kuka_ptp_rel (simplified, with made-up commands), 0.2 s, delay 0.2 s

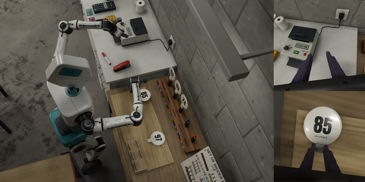R joints 87 22 -94 86 84 -84 -102, 509 -80 44, 7 -2 -100, -23 -97 0, 25. L joints 129 46 -107 88 88 -77 -131, 618 292 359, 61 8 -79, 13 -99 0, 44. Torso joints 344. Base. Camera -90 -935 2058, 28 39 -88, 86 -51 4

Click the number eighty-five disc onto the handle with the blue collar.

R: PTP_REL {A1 1.56, A2 8.88, A3 -3.16, A4 8.87, A5 -12.79, A6 2.90, A7 2.92}
R: GRIP(1.0)
L: PTP_REL {A1 -0.09, A2 0.09, A3 -0.06, A4 0.17, A5 -0.10, A6 0.12, A7 0.11}
SET_torso({t1 1.3})
